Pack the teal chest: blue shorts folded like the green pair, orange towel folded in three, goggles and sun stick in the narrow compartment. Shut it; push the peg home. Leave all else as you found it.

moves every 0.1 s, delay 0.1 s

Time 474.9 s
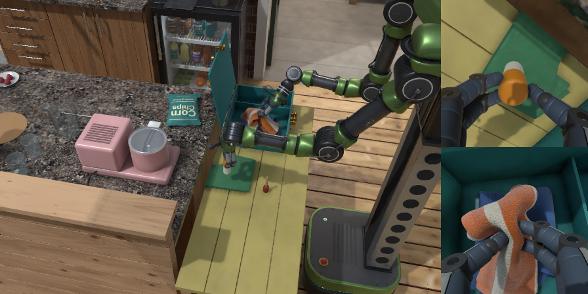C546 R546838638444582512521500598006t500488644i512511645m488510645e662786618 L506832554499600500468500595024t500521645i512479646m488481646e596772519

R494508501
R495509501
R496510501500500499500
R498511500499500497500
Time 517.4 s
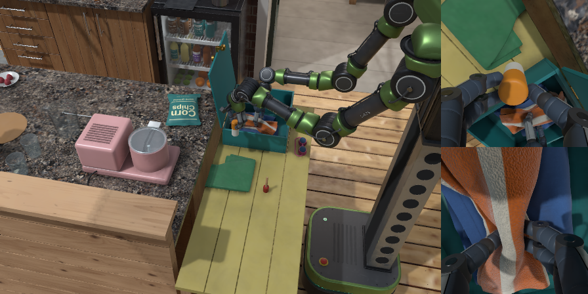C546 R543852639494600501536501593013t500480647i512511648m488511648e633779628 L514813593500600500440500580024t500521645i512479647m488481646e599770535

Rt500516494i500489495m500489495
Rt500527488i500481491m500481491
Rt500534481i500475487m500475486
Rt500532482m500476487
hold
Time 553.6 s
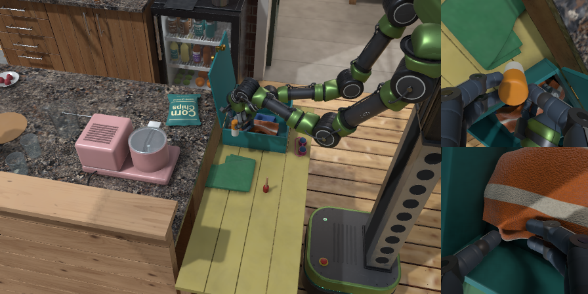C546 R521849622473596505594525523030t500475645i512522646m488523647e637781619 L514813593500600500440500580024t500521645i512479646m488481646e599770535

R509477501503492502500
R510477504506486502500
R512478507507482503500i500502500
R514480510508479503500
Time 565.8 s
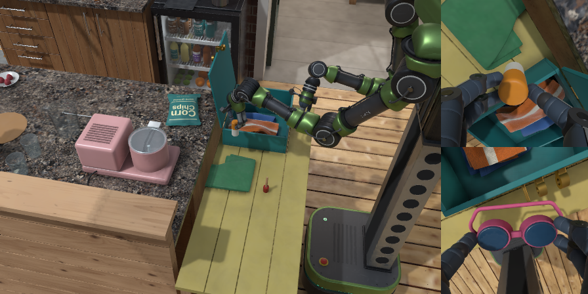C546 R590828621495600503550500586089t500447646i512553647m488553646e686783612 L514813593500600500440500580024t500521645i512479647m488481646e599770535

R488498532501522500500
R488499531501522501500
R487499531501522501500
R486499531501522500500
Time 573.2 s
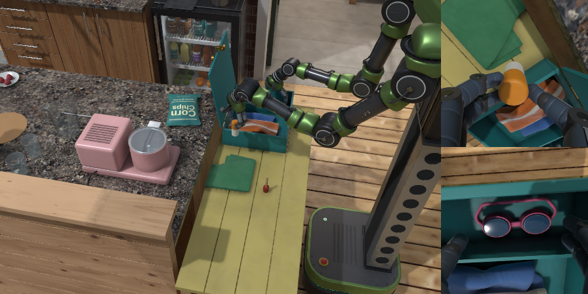C546 R564848674502600507598500483112t500435646i512564647m488564646e655785623 L514813593500600500440500580024t500521645i512479646m488481646e599770535

R501466499
R500468499500500500500
R500472499
R501480499
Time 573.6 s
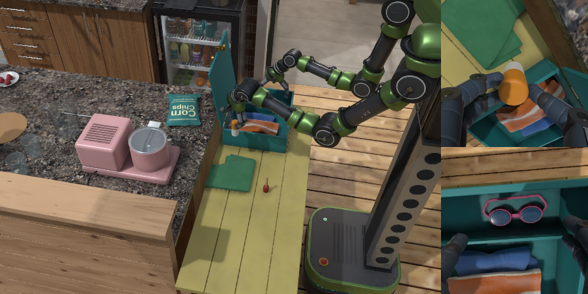C546 R564836674502600506598500482112t500435646i512564647m488564646e655785623 L514813593500600500440500580024t500521645i512479646m488481646e599770535

R501490499
hold
hold
hold
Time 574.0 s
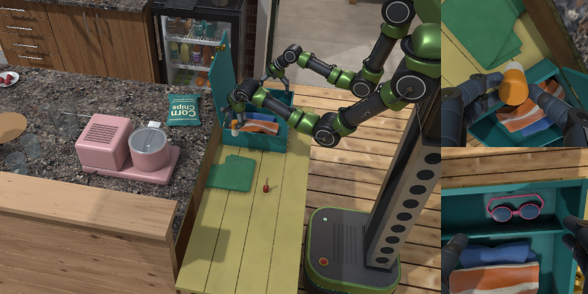C546 R564831674502600506598500482112t500435646i512564647m488564646e654785623 L514813593500600500440500580024t500521645i512479646m488481646e599770535

B500498500
B500491500
B500480500
B500469500
B500460500
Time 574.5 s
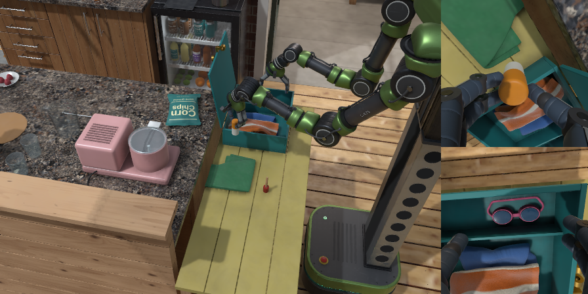C546 R564831676502600507598500482112t500435646i512564647m488564646e655785627 L515813596500600501440499580024t500521645i512479646m488481646e600770539

B500453501
B500446501
R501499500 B499442500
B499440500
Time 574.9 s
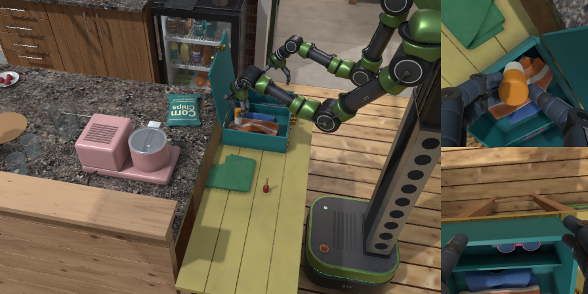C546 R568831697502600506598500482112t500435646i512564647m488564646e659785646 L519813616500600501440500580024t500521645i512479646m488481646e604770558

B500439501
B500439501
B500442500
B500447500
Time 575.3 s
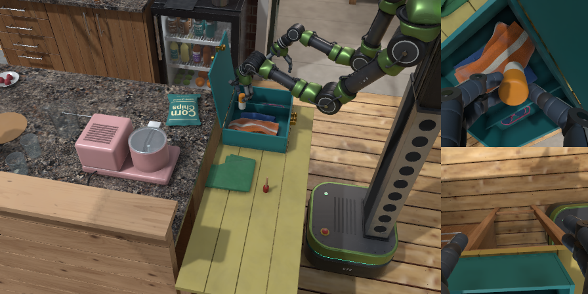C546 R573831722502600506598500482112t500435646i512564647m488564646e664785672 L524813641500600500440500580024t500521645i512479646m488481646e609770584

B500453500
B500461500
B500470500
B500480500
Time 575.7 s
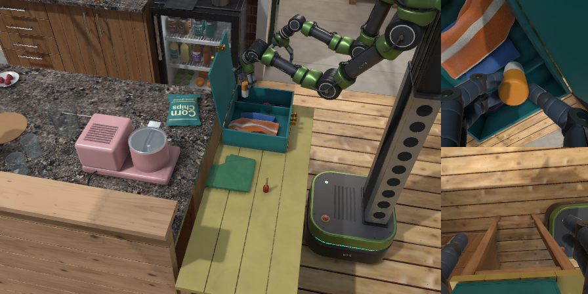C546 R577832743502600506598500482112t500435646i512564647m488564646e668785692 L528813662500600500440500580024t500521645i512479646m488481646e613770604

B500490500
hold
hold
hold
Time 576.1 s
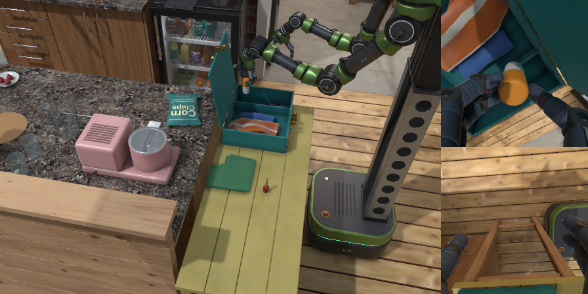C546 R578831748502600506598500482112t500435646i512564647m488564646e669785698 L529813667500600500440500580024t500521645i512479646m488481646e614770609

hold
hold
hold
hold
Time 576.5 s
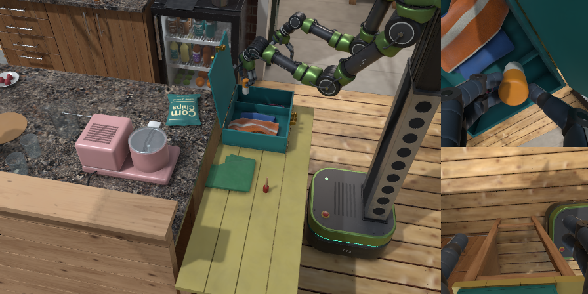C546 R578831748502600506598500482112t500435646i512564647m488564646e669785698 L529813667500600500440500580024t500521645i512479646m488481646e614770609

hold
hold
R498500497500495500500t500505500i500495500m500493500 L501499500
R495502496500490500500t500511500i500489500m500487500 L502499503
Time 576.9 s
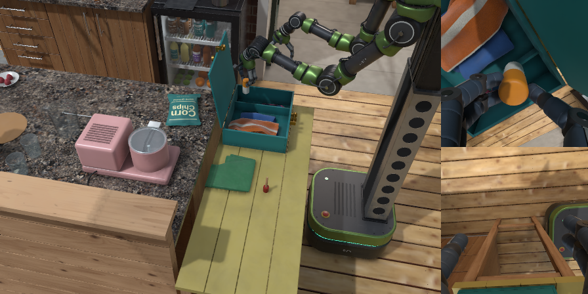C546 R578831748502600506598500482112t500435646i512564647m488564646e669785698 L529813667500600500440500580024t500521645i512479646m488481646e614770609

R493503496500485500500t500511500i500489500m500487500 L502499505
R492504495500484500500t500511500i500489500m500487501 L503500505
R490503494500483500500t500511500i500489500m500487501 L502500505
R489502493500482500500t500511500i500488500m500488500 L502500505
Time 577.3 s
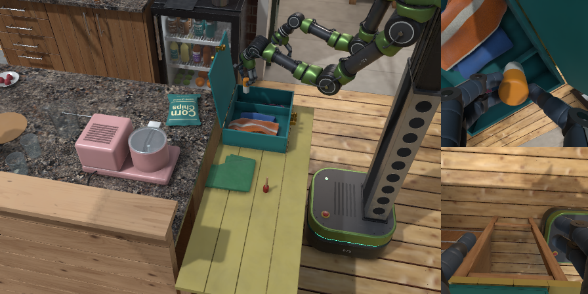C546 R576833747501600507600499497088t500446646i512553647m488551646e667784699 L529814669500600500440500580024t500521645i512479646m488481646e614769610

R489502492499482500500t500511500i500488500m500489500 L502500505
R488501492499481500500t500511500i500488500m500495500 L503501505
R488501492499481500500t500505500i500495500m500495500 L503502505
R487500492500480501500t500505500i500495500m500496500 L503502506
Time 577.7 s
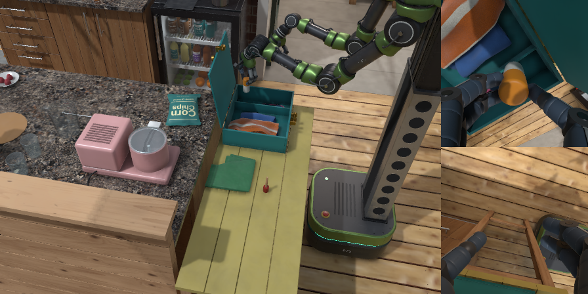C546 R571834744500600506598499518062t500459646i512539647m488538647e664784701 L530814671500600500440500580024t500521645i512479646m488481646e613769611

R486500491500480501500t500503499 L503502506
R485500491500479501500t500506499i500495499m500495499 L503501506500501500500
R484499490499479503500t500502500i500498500m500498500 L503502505
R483498489499479506500m500500499 L503503506
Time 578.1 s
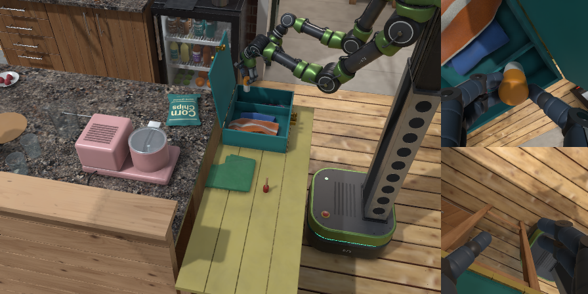C546 R566834742498600506591499542052t500465645i512534647m488534647e659783703 L530815673500600500440500580024t500521645i512479646m488481646e613769612

R481496488499480508500i500501500m500501500 L503505506
R480495488499480509500t500499500m500501500 L504505507
R479494487499479509500 L504506507
R479493487499479510500 L503508507
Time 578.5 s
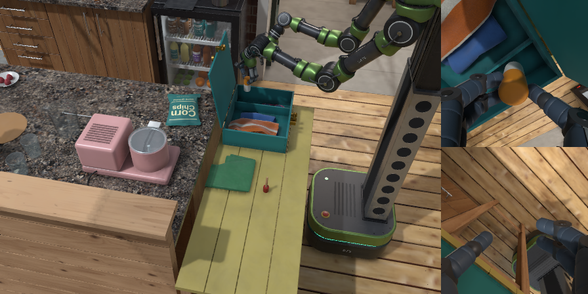C546 R559833738489599503578507563051t500465646i512534647m488533646e655781705 L531817675500600500440500580024t500521645i512479646m488481646e613768613

R478492486499479510500 L503509506
R477491486498479510500 L502509505
R477490485498479510500 L503509504
R478490485499479510500 L502509504
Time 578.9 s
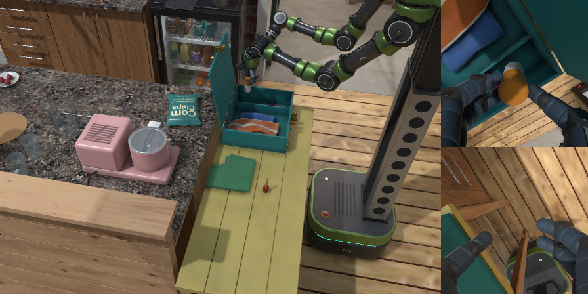C546 R551831733477597498558515580052t500465645i512534646m488534646e650780707 L532820678500600500440500580024t500521645i512479646m488481646e614768614

R479488485499480512500 L503510503
R479487484498482515500 L502510503
R479484483497483517500 L502510502
R478483482497484517500 L502511502
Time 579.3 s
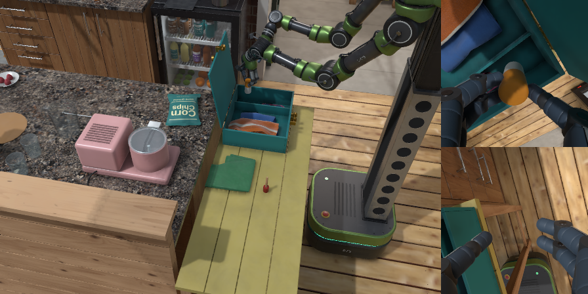C546 R543828728466593489534523591052t500465645i512534646m488534646e645777710 L532824680500600500440500580024t500521645i512479646m488481646e614767615

R478479482497484517500 L502512502
R479479481497484517500 L502512501
R479476482497485517500 L502512501
R480476482497485517500 L502512500
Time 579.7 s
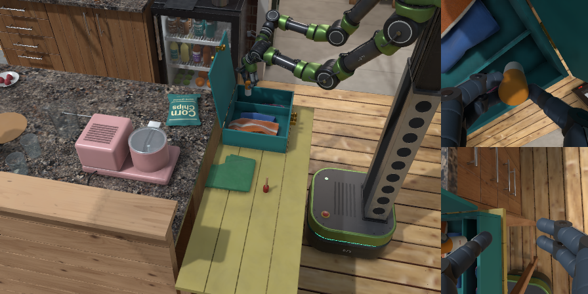C546 R535821722451584477510531594052t500465645i512534646m488534646e641775711 L533828681500600500440500580024t500521645i512479646m488481646e613767616

R482475484496485517500 L502511500
R484474485496485517500 L501511500
R486474486496487518500 L501511500
R488474487496489519500 L501511499
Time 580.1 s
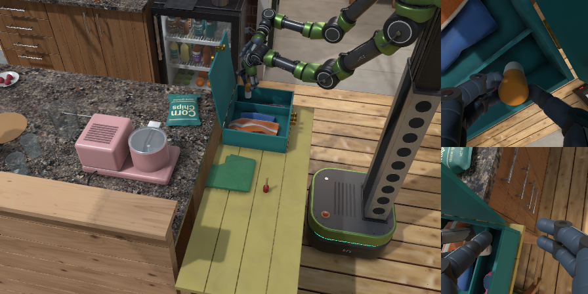C546 R528813716440571464486535593052t500465645i512534646m488534646e636772713 L533832681500600500440500580024t500521645i512479646m488481646e613767616

R489473488496491519500 L501510499
R490472489496492519500 L501509499
R491472489495493519500 L501509499
R491471489495493519500 L501509498
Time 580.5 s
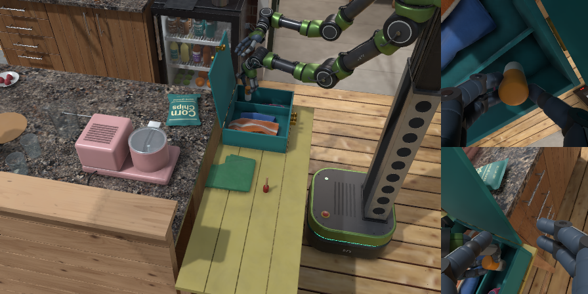C546 R523803712431555453467534588052t500465645i512534646m488534646e633770715 L533837682500600500440500580024t500521645i512479646m488481646e613766617

R491470490495493519500 L501509499
R492470491495493518500 L501509498
R493471492496494517500 L501509499
R494470492496494517500 L501508499
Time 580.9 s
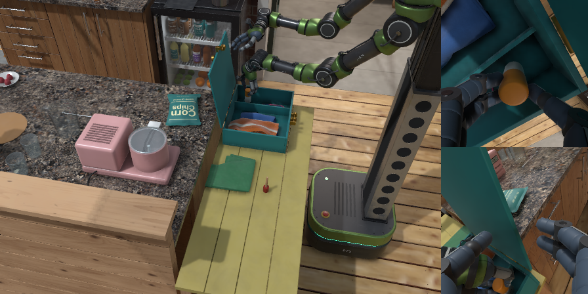C546 R520793709425535444453531583052t500465645i512534646m488534646e630768716 L533840681500600500440500580024t500521645i512479646m488481646e612766617

R495470492496494516500 L501508499
R496470492496494516500 L501507499
R496471493496495515500 L501507498
R497474494496495514500 L501506498
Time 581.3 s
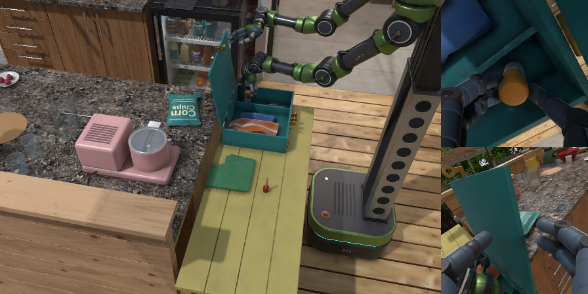C546 R517782706424517437442524577052t500465645i512534646m488534646e627765717 L533843682500600500440500580024t500521645i512479646m488481646e611765618

R498481496 L501504499
R500490497499498505500
R501496498
hold
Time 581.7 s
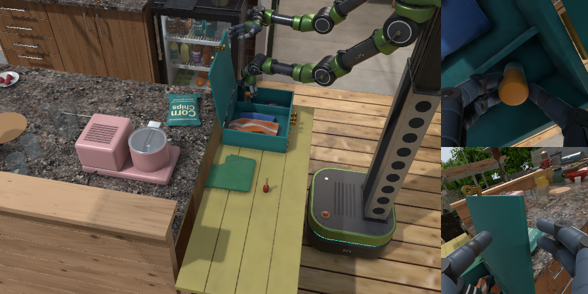C546 R516775705425505434435520574052t500465645i512534646m488534646e624763718 L533845681500600500440500580024t500521645i512479646m488481646e610764618

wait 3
R501499498 L501499498
L501498497
hold
R502498498
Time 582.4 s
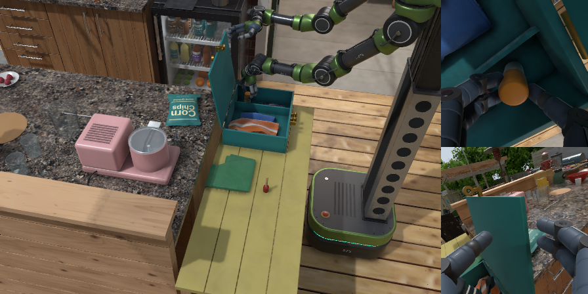C546 R516775705426505433435519574052t500465645i512534646m488534646e624763718 L533845681500600500440500580024t500521645i512479646m488481646e611764618

hold
hold
hold
L502500499
L502501499
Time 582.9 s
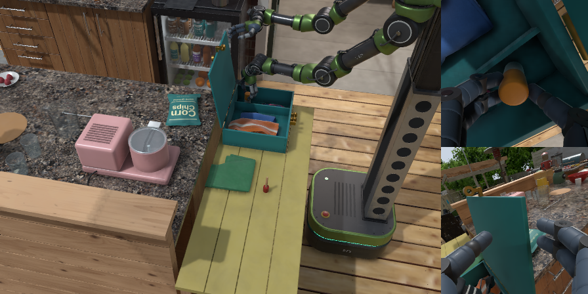C546 R516775705426505433435519574052t500465645i512534646m488534646e624763718 L533845681500600500440500580024t500521645i512479646m488481646e611764618

R501499498 L502503499
L501503499
L501503500
L501503500
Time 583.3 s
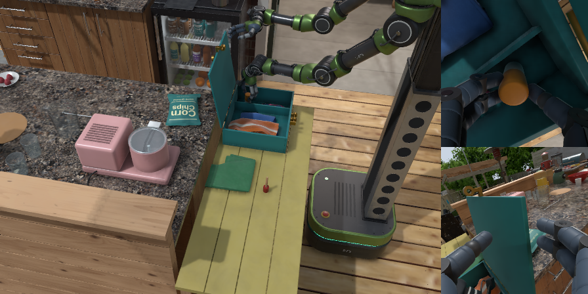C546 R516775705426505433435519574052t500465645i512534646m488534646e624763718 L533847681500600500440500580024t500521645i512479646m488481646e611764618

L502504499
L502504499
L501503499500499500500
L501504499
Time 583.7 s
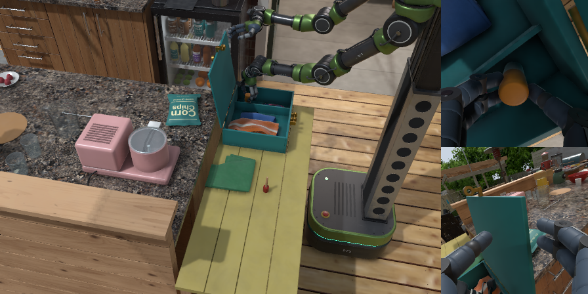C546 R516775705426505433435519574052t500465645i512534646m488534646e624763718 L533848682500600500440500580024t500521645i512479646m488481646e610763619

L501499498500500500500t500488497
Lt500487496i500511497m500509497
hold
hold
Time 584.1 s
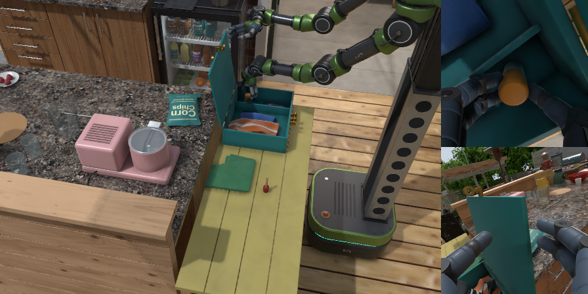C546 R516775705426505433435519574052t500465645i512534646m488534646e624763718 L533848682500600500440500580024t500521645i512479646m488481646e610763619

hold
hold
Lt500491497i500508498m500506498
Lt500497499i500502499m500502499
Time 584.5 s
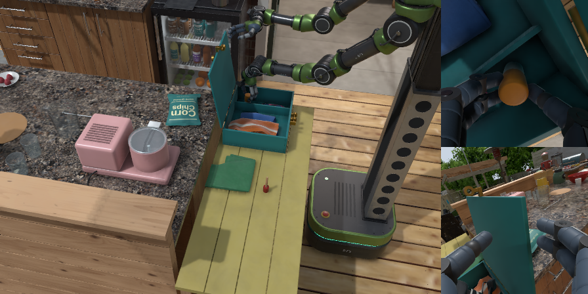C546 R516775705426505433435519574052t500465645i512534646m488534646e624763718 L533848682500600500440500580024t500521645i512479646m488481646e610763619

Lt500501500i500499500m500499500
Lt500502500i500498500m500498500
Lt500503500i500497500m500497500
Lt500505500i500496500m500496500
Lt500509500i500491500m500491500
Li500494500
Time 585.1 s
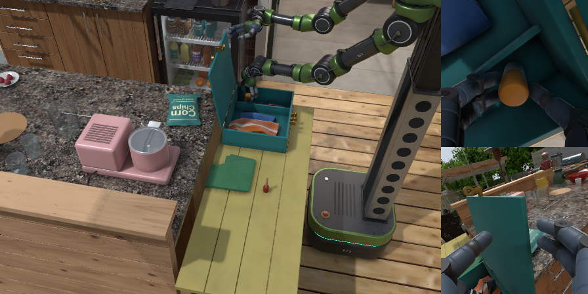C546 R516775705426505433435519574052t500465645i512534646m488534646e624763718 L533848682500600500440500580031t500525646i512476646m488478646e610763619

Lt500505500
hold
Li500499500m500498501
hold
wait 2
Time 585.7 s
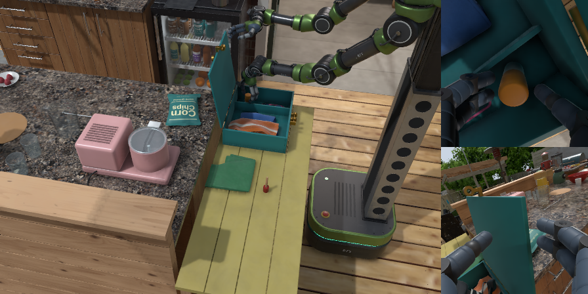C546 R516775705426505433435519574052t500465645i512534646m488534646e624763718 L533848682500600500440500580046t500532646i512469647m488469647e610763619

L501491499
L501483499
L502475499
L502472499
L501470499
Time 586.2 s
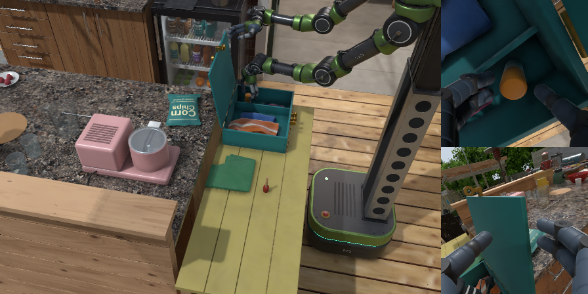C546 R516775705426505433435519574052t500465645i512534646m488534646e624763718 L533844682500600500440500580046t500532646i512469647m488469647e611765618

L501471498
L501472499
L501476499
L501484499
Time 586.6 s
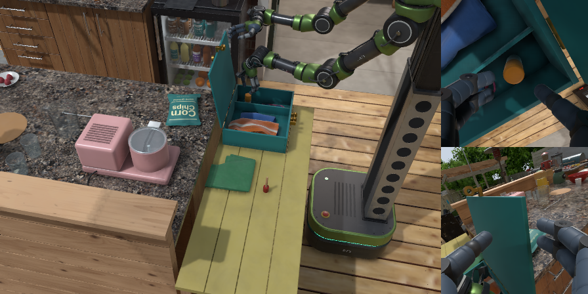C546 R516775705426505433435519574052t500465645i512534646m488534646e624763718 L533834682500600500440500580046t500532646i512469647m488469647e613767616

hold
L501497498499500500500
hold
hold
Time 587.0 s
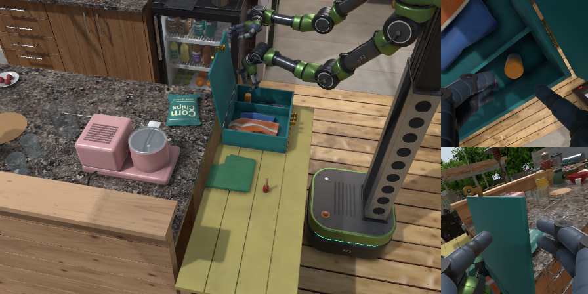C546 R516775705426505433435519574052t500465645i512534646m488534646e624763718 L533830682500600500440500580046t500532646i512469647m488469647e614767616

L508490492501503502500t500504500i500496500m500496500
L516480485501506505500t500505500i500495500
L524472478501509506500
L528468475501511507500
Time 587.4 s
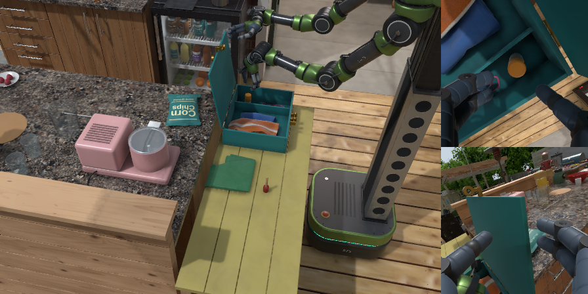C546 R516775705426505433435519574052t500465645i512534646m488534646e624763718 L535827680498600500443499582051t500535646i512467647m488466647e617770614

L530469473501512507500
L532472472500513507500m500499500
L534476470499513508500
L537479469499514509500
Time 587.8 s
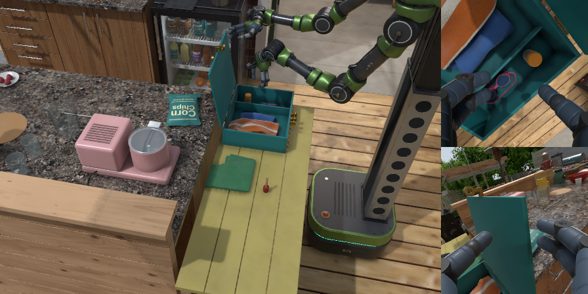C546 R516775704426505433435519574052t500465645i512534646m488534646e624763718 L545817671489599502455493589055t500537646i512464647m488465647e628778605

L539481468498514509500
L541482467497515509500
L543483466497515509500
L544485465497515509500
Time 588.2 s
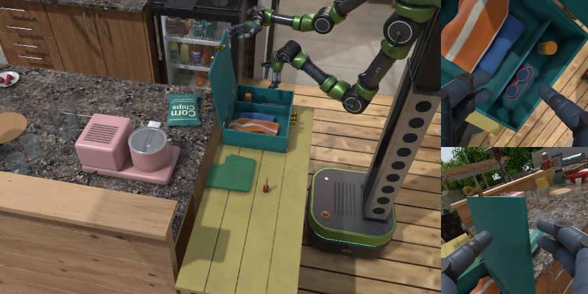C546 R516775704426505433435519574052t500465645i512534646m488534646e624763718 L557810661478598503471491595056t500537646i512464647m488464647e642783595

L544487466497514509500
L544488466496514510500
L544489466497514509500
L544491467497514509500
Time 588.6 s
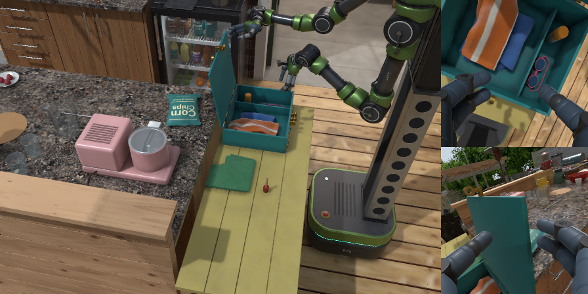C546 R516775704426505433435519574052t500465645i512534646m488534646e624763718 L572805649468594504490492599056t500537646i512464647m488464647e658786583

L543493468497513508500
L542495470497512508500
L540497471497511507500
L536498474498510507500
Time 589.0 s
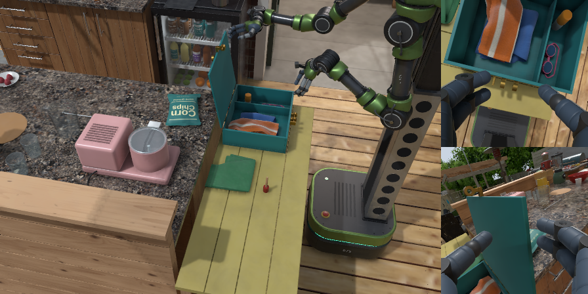C546 R516775704426505433435519574052t500465645i512534646m488534646e624762718 L587802638458591507507495600056t500537646i512464647m488464647e676783571

L525499482
L513499491499503502500
hold
hold
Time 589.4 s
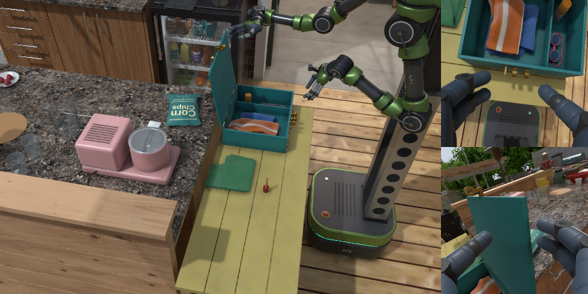C546 R516775704426505433435519574052t500465645i512534646m488534646e624762718 L597801631454588509516498599056t500537646i512464647m488464647e688779563

hold
L501500500
hold
L502500500
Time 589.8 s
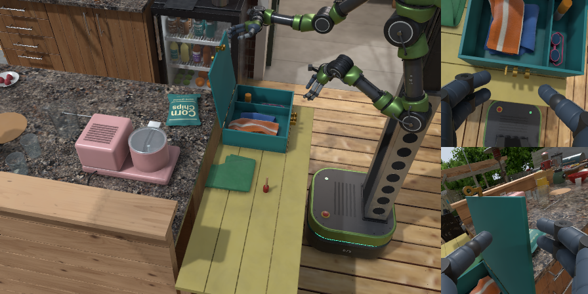C546 R516775704426505433435519574052t500465645i512534646m488534646e624762718 L596802631454588509516499599056t500537646i512464647m488464647e688779563

L502501500
L501501500
hold
hold
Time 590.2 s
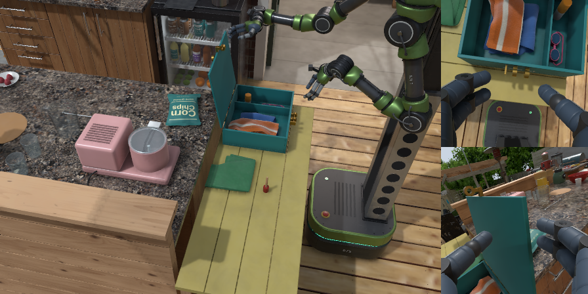C546 R516775704426505433435519574052t500465645i512534646m488534646e624762718 L597802632454588509516498599056t500537646i512464647m488464647e688779563

hold
R498499496t500504500i500496500m500496500
R494500492t500503500i500498500m500498500
R489500489t500503500i500497500m500497500
R487501488t500503500i500498500m500498500
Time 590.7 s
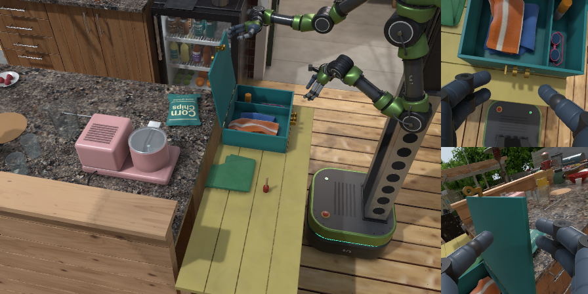C546 R515775703426505433435519574048t500467645i512532646m488532646e623762718 L597802632454588509516498599056t500537646i512464647m488464647e688779563

R487500488t500506499i500495500m500495500
R487500488t500502500i500499500m500499500
R488500488t500499500
R489500489
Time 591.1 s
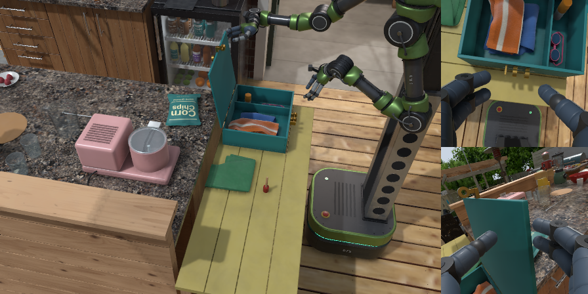C546 R510776699426505433435519574040t500471645i512529646m488529646e619759717 L597802632454588509516498599056t500537646i512464647m488464647e688779563

hold
hold
hold
hold
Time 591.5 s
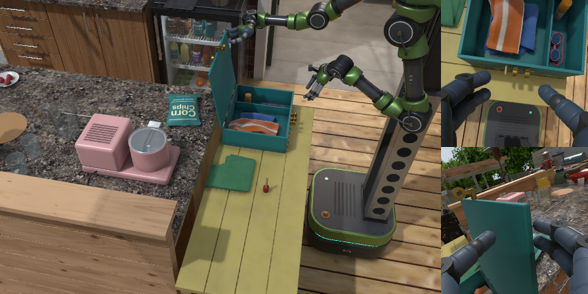C546 R507776697426505433435519574044t500469645i512530646m488530646e616756716 L597802632454588509516498599056t500537646i512464647m488464647e688779563

hold
R501499499
Rt500508500i500492500m500492500
Rt500512500i500488500m500488500
Rt500512500i500488500m500488500
Rt500502500i500498500m500498500
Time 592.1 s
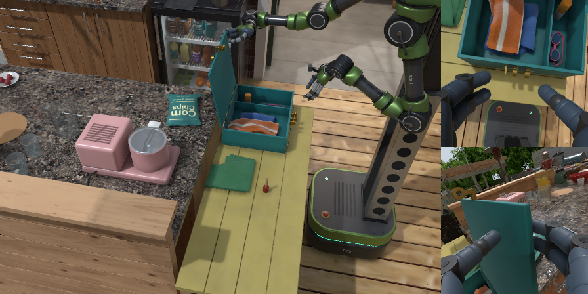C546 R507776696426505433435519574028t500477645i512522647m488522647e616756716 L597802632454588509516498599056t500537646i512464647m488464647e688779563

Rt500504499i500497499m500497499
Rt500506497i500496498m500496498
Rt500509497i500492498m500492498
Rt500507498
hold
